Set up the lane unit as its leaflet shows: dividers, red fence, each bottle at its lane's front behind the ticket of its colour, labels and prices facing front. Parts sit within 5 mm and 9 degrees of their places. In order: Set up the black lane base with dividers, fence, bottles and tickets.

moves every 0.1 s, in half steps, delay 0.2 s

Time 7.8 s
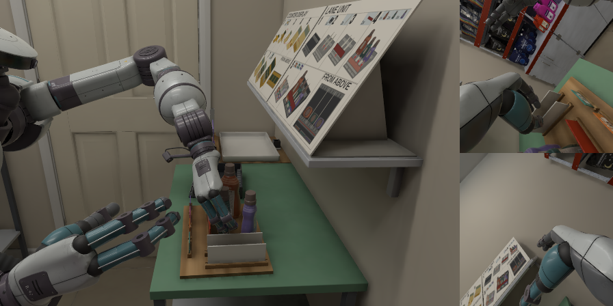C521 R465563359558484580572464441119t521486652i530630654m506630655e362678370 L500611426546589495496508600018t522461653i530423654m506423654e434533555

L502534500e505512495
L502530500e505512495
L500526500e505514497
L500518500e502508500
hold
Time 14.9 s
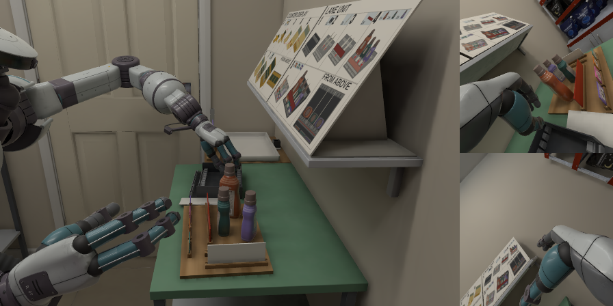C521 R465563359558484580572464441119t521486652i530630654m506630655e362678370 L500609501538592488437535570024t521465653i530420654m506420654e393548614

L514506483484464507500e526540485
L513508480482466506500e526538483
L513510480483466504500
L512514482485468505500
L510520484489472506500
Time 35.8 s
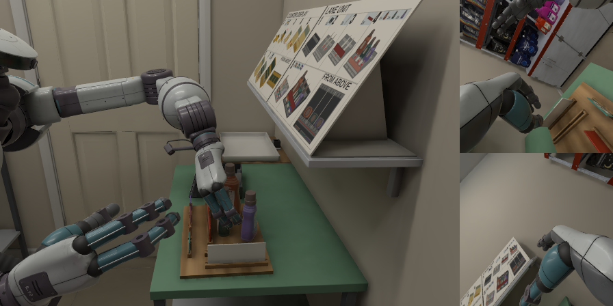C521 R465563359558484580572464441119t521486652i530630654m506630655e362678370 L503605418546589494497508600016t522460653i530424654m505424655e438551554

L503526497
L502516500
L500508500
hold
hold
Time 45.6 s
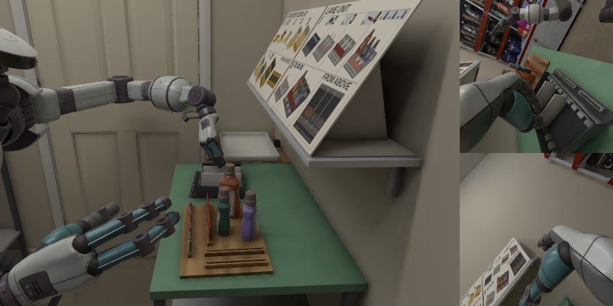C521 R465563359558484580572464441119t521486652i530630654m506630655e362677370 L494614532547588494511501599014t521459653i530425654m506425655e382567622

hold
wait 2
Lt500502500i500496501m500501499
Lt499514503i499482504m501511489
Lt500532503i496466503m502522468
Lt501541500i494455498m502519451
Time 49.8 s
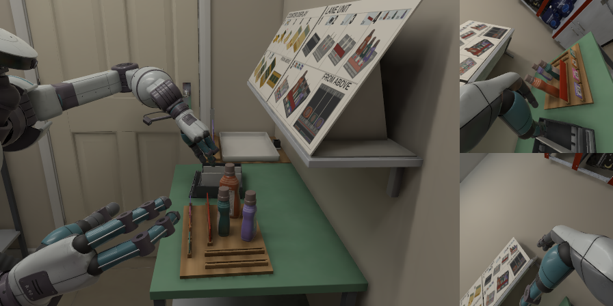C521 R465563359558484580572464441119t521486652i530630654m506630655e362678370 L484601499539592510440517578022t522475654i523419655m509446593e392553616

L487488448489460502500i500501500
L489488448491460502500t500496499i501508499m500500499e561486446
L491490447491462504500t500499500i500501500m500500501e562482440
L494490445491462504500t500497500m500500501e564480434
L494494445491460504500t500493499i500504499m500500499
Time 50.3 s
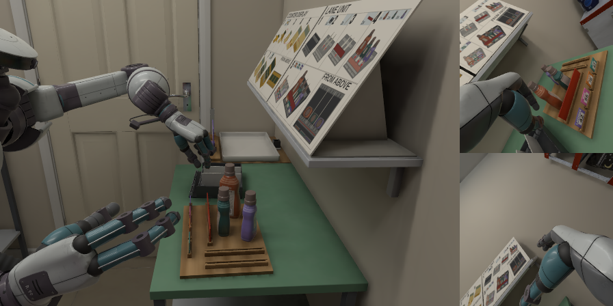C521 R465563359558484580572464441119t521486652i530630654m506630655e362678370 L481598487532594513416521551006t522463653i524427654m509446592e405552605

L496496446491460502500t500499500i500499500m500500499
L499502447491460504500t500499500
L505506448491460504500m500500501e560492415
L511512449491460504500
L515518450493462505500
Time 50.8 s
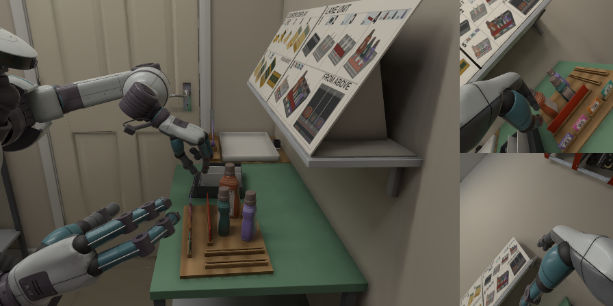C521 R465563359558484580572464441119t521486652i530630654m506630655e362678370 L480597473523596514404521517004t522459653i524426655m509446592e421549587

L520528457493462505500
L522534464493462503500e540520429
L522542474493468503500e530526445
L520546482493474503500e522526456
L514544493496484501500
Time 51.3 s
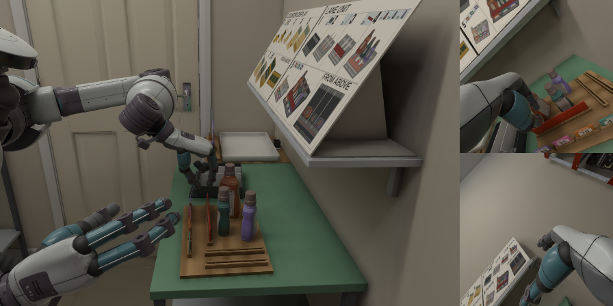C521 R465563359558484580572464441119t521486652i530630654m506630655e362678370 L484603462516598513403518482004t522459653i524425655m509446593e433552567

L507532497498492500500
L500522500500496500500
L502510498
hold
L500502500
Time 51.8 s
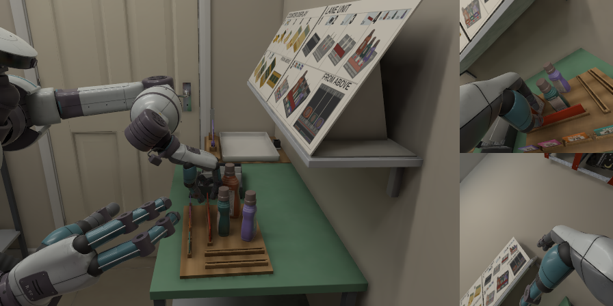C521 R465563359558484580572464441119t521486652i530630654m506630655e361677370 L486612460513598512406516471004t522459653i524425655m509446593e436558560

hold
hold
L502512500
L504526499
L504538499
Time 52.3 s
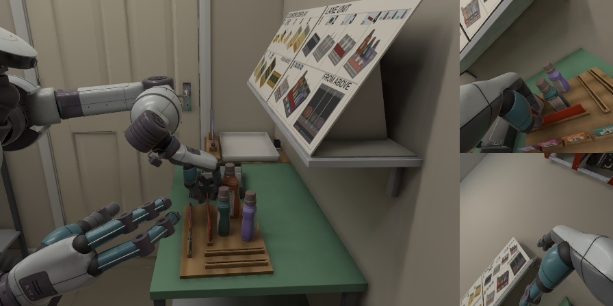C521 R465563359558484580572464441119t521486652i530630654m506630655e361677370 L486612460513598512406516471004t522459653i524425655m509446593e437558560

L502540500e502520500
L502536500e502514500
L500524500
L500512500
hold
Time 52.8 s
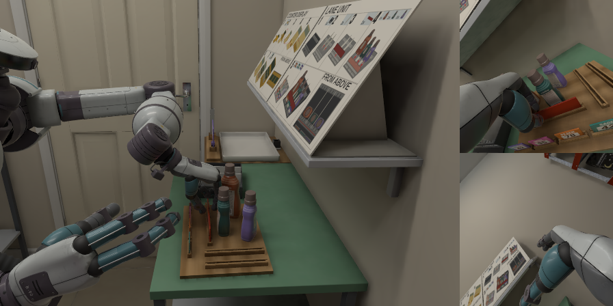C521 R465563359558484580572464441119t521486652i530630654m506630655e362678370 L487621460513598512406516471004t522459653i524425655m509446593e437563560

hold
hold
Lt500496500i500503500
Lt500495500i500504500
Lt499495500i500504500
Lt499495500i500504500
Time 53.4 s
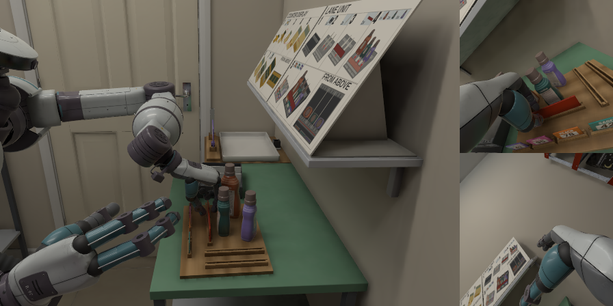C521 R465563359558484580572464441119t521486652i530630654m506630655e362678369 L487622460513598512406516471001t522457653i524426655m509446593e437563560

Lt500496500i501504500
Lt500495500i500505500
Lt500498500
Lt501496498i501504498m500500499
Lt501492497i501508497m500500496
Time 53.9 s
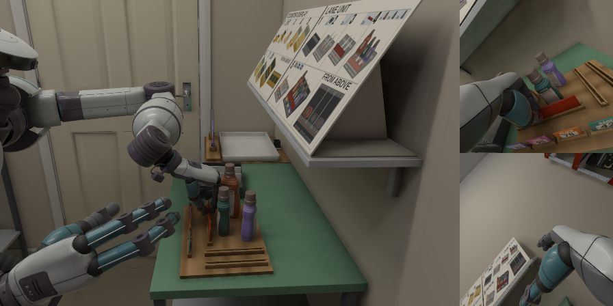C521 R465563359558484580572464441119t521486652i530630654m506630655e362678369 L487622460513598512406516471000t521452654i524431656m509446593e437563560

Lt502488496i502510496
L500494500t501489496m500500496
L500482500t501489496i502510496m500500496
L498464502m500500496
L494450507m500500496e494470509
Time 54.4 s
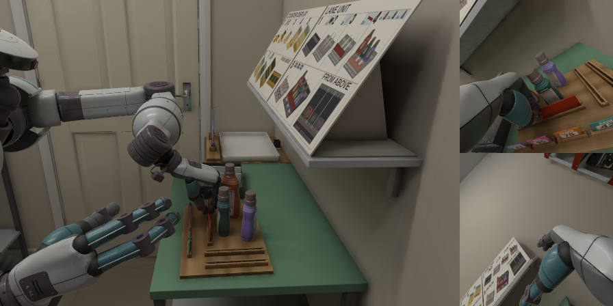C521 R465563359558484580572464441119t521486652i530630654m506630655e362678369 L487621460513598512406516471000t521450653i525433655m509446588e437563560

L486444526m500500496e486466528
L474446552500502500500e473470556
L469458577502504502500m500500496e460474579
L475464595502506500500e449480593
L482472602502506500500e441488600
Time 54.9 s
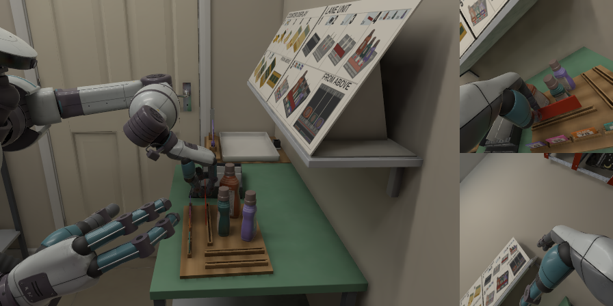C521 R465564359558484580572464441119t521486652i530630654m506630655e362678370 L483609467513598512405516472000t521450653i525432654m509445582e434557566

L483482607502506502500m500499498e433492602
L487482606502506500500e428494597
L487484608502504500500e422498595
L485492607502504502500e419504591
L487490608502504500500e411500589
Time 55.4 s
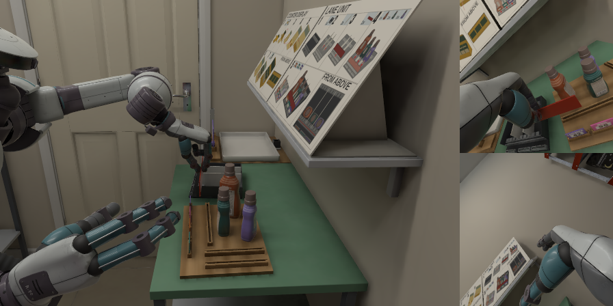C521 R465563359558484580572464441119t521486652i530630654m506630655e362678370 L479603494514598513404517477000t521450653i525432654m509444579e419553591

L487498606502506500500e409504580
L490500602502504500500
L489514588502504502500
L493526568
L496534544500502500500
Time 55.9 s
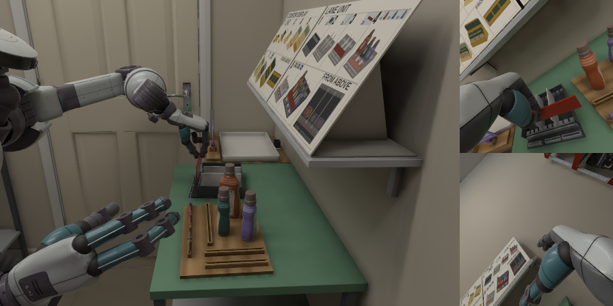C521 R465563359558484580572464441119t521486652i530630654m506630655e362678370 L476602520514598514403516482000t521450653i525432654m509444579e397555612

L497532522e479512512
L499522506
L500512500
hold
hold
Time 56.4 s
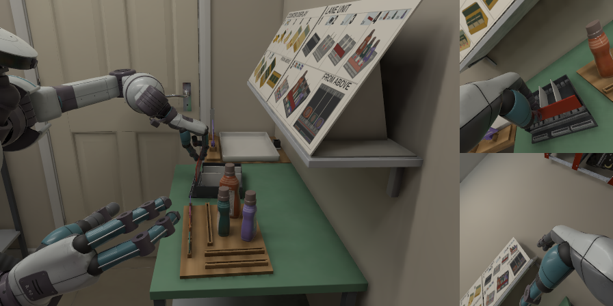C521 R465563359558484580572464441119t521486652i530630654m506630655e362678370 L475609528514598513403516483000t521450653i525432654m509444579e387559619

hold
L502506500502498498500
L504512499504498499500
L504516499
L502516498
L501514496
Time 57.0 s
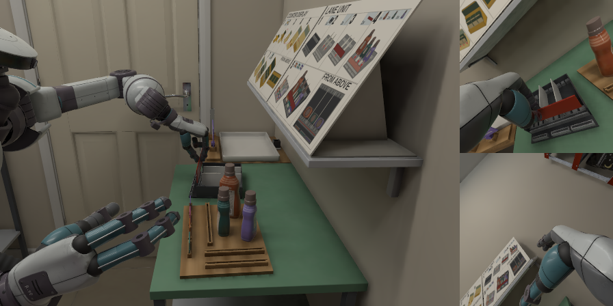C521 R465563359558484580572464441119t521486652i530630654m506630655e362678370 L475611529514598515403517482000t521450653i525432654m509444579e388560619

L500510492
L499510494
L500514498
L501518504496500501500
L503518507494500501500
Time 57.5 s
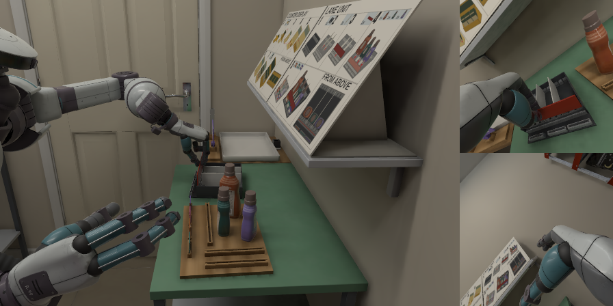C521 R465563359558484580572464441119t521486652i530630654m506630655e362678370 L476614527514598515403517482000t521450653i525432654m509444579e389562618

L503518507492500500500t502490497
L501518504494500501500
L502516502e495504503
L500516502e498500502
L500516500
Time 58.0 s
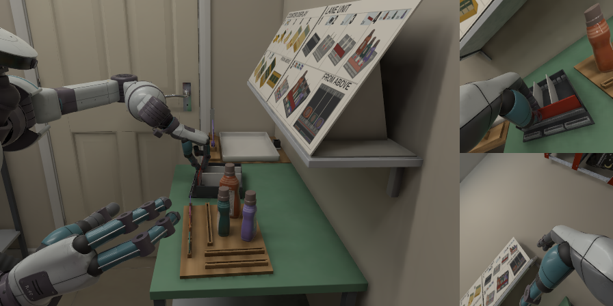C521 R465563359558484580572464441119t521486652i530630654m506630655e362678370 L476619528514598511403515482000t522450653i525432654m509444579e387565620

L500516500
L500514500
L500510500
hold
hold
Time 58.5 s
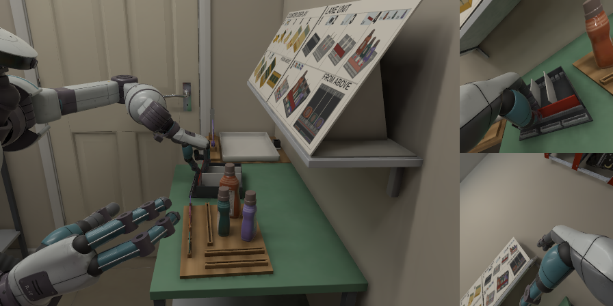C521 R465563359558484580572464441119t521486652i530630654m506630655e362678370 L476623528513599511403515482000t522450653i525432654m509444579e387566620

Lt502492498i501508498
L500500500t500497499i500503499
Lt500501500i500500499
Li500499500
Lt500501500i500499500
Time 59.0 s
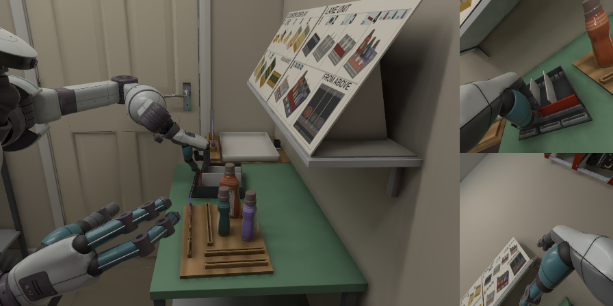C521 R465563359558484580572464441119t521486652i530630654m506630655e362678370 L476623528513599511403515482000t522451653i525432655m509444579e387566620

Li500499500
Lt501503500i500497500
Lt501504500i500496500
Li500497500m500500501
Lt500503500m500500502
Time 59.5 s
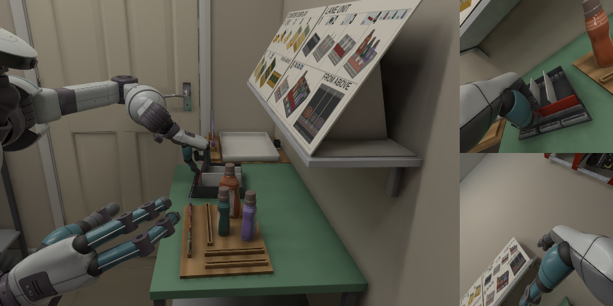C521 R465563359558484580572464441119t521486652i530630654m506630655e362678370 L476623528513599511403515482000t521453653i525430655m509444579e387566620

L500492500t499504500i499498500m500501509
L500478500t500507500i499494500m500501506
L503460497t500509500i498491500m500501509
L507446485t500511500i498489500m500500507e514470491
L516438465503500503500t500511500i498489500e541458474
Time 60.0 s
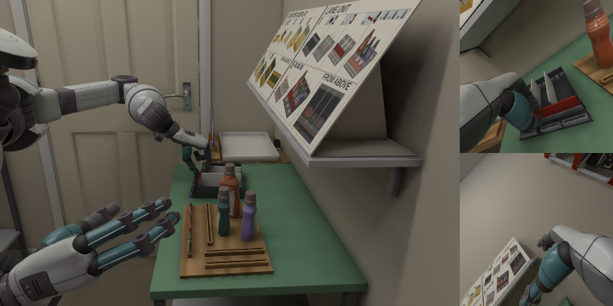C521 R465563359558484580572464441119t521486652i530630654m506630655e362678370 L476621528513599511403515482004t521459653i524425655m509446585e387566620

L527438440507498504500t500509500i499492500
L536444420511496506500
L542450411513496507500e603458412
L543452407513496505500e599452403
L543456405513496505500e592454399
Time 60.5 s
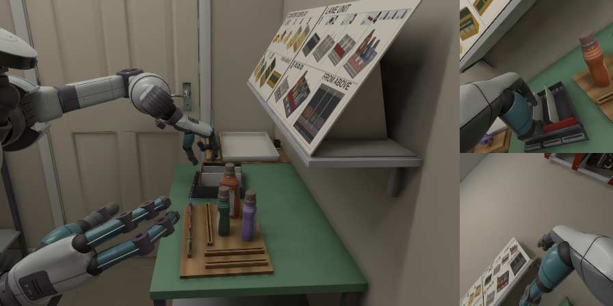C521 R465563359558484580572464441119t521486652i530630654m506630655e362678370 L481607518511598514403514481025t521474653i522411655m509446592e400557610

L541458405513496505500e585458394
L544460403513496505500e577460390
L544464403513496505500e570462386
L542468403513498505500e563468381
L542468401511498505500e552452376
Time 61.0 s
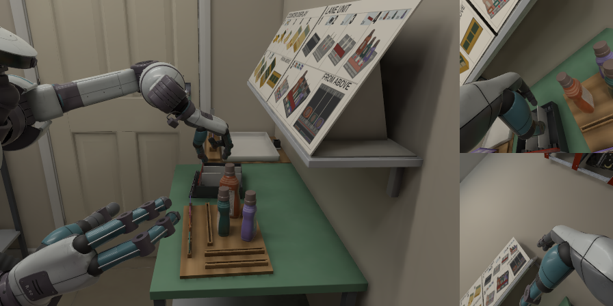C521 R465563359558484580572464441119t521486652i530630654m506630655e361677370 L492595495505596526403511479026t521474653i522410655m509446592e423546584

L539476398511498505500e540440376
L537486396512496503500e535448367
L535498395514496503500e533476370
L539504398512498503500e530496372
L545504406511498505500
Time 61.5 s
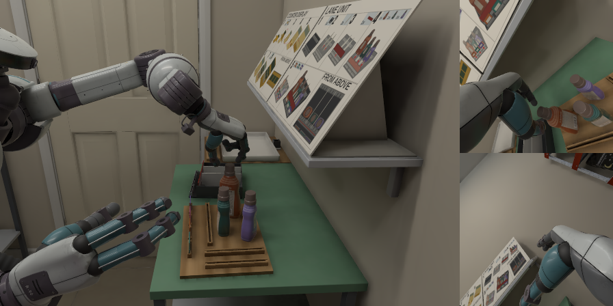C521 R465563359558484580572464441119t521486652i530630654m506630655e362678370 L502589469499593536403508477026t521474653i522410655m509446592e435534551

L547504418510498502500e521522388
L545508434508498502500e515526405
L536514457e508518434
L523518478
L511520494
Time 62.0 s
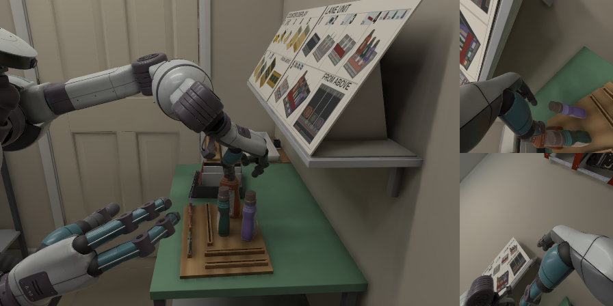C521 R465563359558484580572464441119t521486652i530630654m506630655e361677370 L512590447494589545403506475026t521474653i522410655m509446592e441537520

L504514501
L502508500
hold
hold
hold
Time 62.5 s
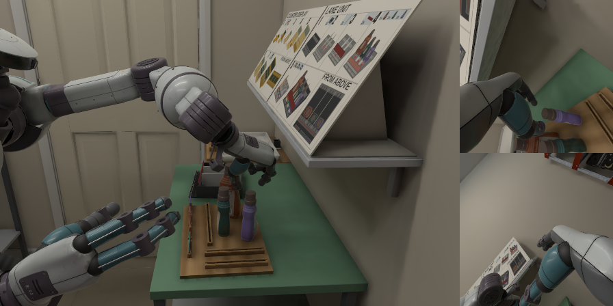C521 R465563360558484580572464441119t521486652i530630654m506630655e362678370 L515593444494589545403507475026t521474653i522410655m509446592e442539516

hold
L502510500500498500500
L504522501500494500500
L506530499500494500500
L504530499500496500500
L502526500
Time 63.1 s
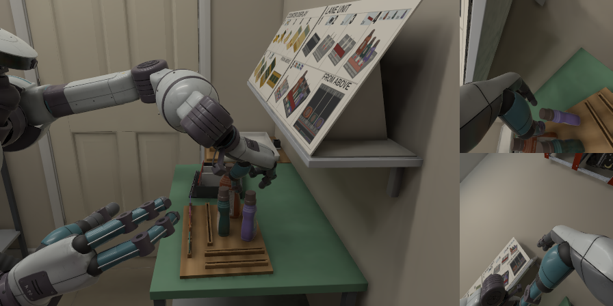C521 R465563359558484580572464441119t521486652i530630654m506630655e362678370 L516596444493589545404507472026t521474653i522410655m509446592e442540515

L500520500
L500512500
hold
hold
hold
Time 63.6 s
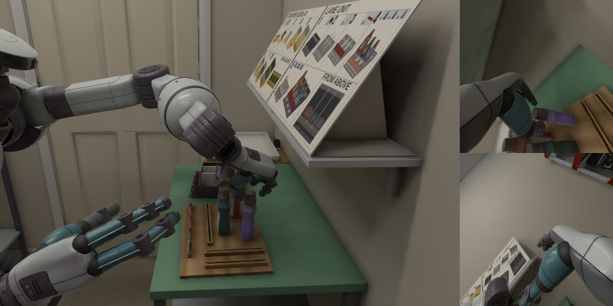C521 R465563359558484580572464441119t521486652i530630654m506630655e362678370 L516601444493589545404507471026t521474653i522410655m509446592e443544514

Lt500496500i500503500
Lt500495500i500504500
Li500504500
Lt500496500i501504500
Lt500497500i501504500
Lt500497500i501504500
Lt500497500i500504500
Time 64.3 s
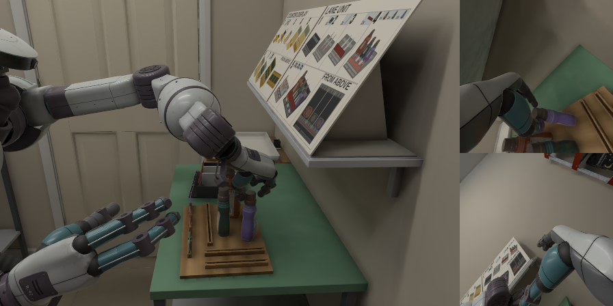C521 R465563359558484580572464441119t521486652i530630654m506630655e362678370 L516601444493589545404507472018t522469653i523415655m509446592e443544515

Lt500496500i500504500
Li500504500
Lt500501500i499500500
Lt500495499i500506499m500500499
L500500500t501488497i502511497m500501496
Lt501483496i502515496
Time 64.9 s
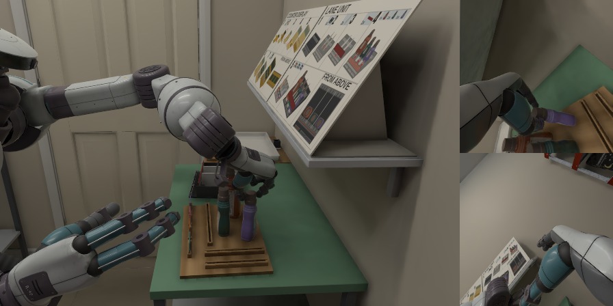C521 R465563359558484580572464441119t521486652i530630654m506630655e362678370 L516601444493589545404507472014t522467653i523419655m509446592e443544515

Lm500500496
L500492500t501483496i502515496m500500496
L500480502m500500496
L502468511500506500500m500500496e495474513
L507466526500514500500i503516495m500500496
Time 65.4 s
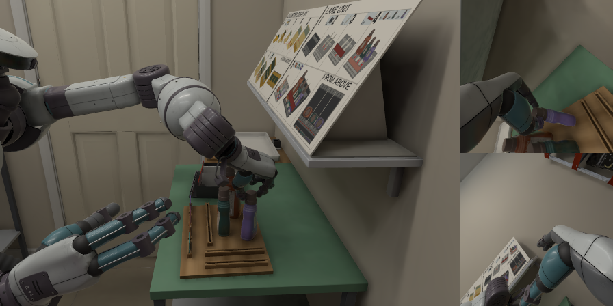C521 R465563359558484580572464441119t521486652i530630654m506630655e362678370 L516600444493589545404507472010t521464653i523421655m509446586e443544515

L510470539500524500500
L511482545500532500500t502484496m500500496
L509492545500536500500
L507498541500538500500
L506500538500540502500m500498499e485498585
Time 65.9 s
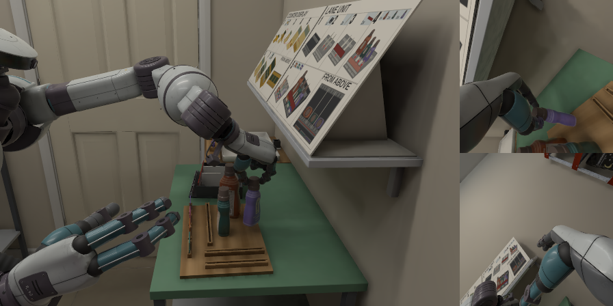C521 R465563359558484580572464441119t521486652i530630654m506630655e362678370 L519594452502589546401507490010t521464653i524421655m509446580e441539526

L506500538500540502500e481498588
L506500540498540502500e479500586
L505500542498540500500e477506587
L503498544498538500500e475512587
L501496543500538500500e474516582
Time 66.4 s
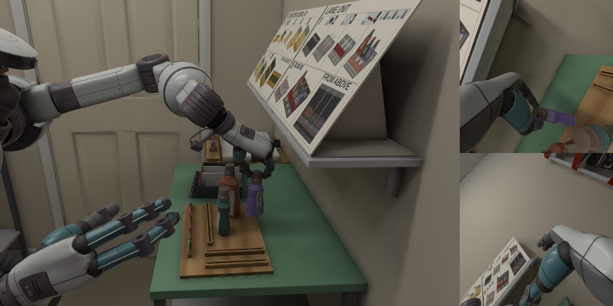C521 R465563359558484580572464441119t521486652i530630654m506630655e362678370 L521594461517589543403507525011t521464653i524421655m509444579e438538547

L497496540500540502500e470512579
L495494542500540502500
L493488541498540502500
L489490541498540502500
L487488540498540502500
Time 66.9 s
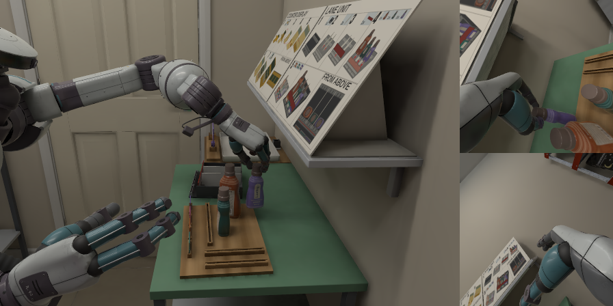C521 R465563359558484580572464441119t521486652i530630654m506630655e362677370 L521593472531588535418506556011t521464653i524421655m509444579e431541568

L485488540500540500500
L482488537500540500500t503484495e462508559
L478488534500540502500e461508557
L478486534498540502500e462510553
L476486534500540502500
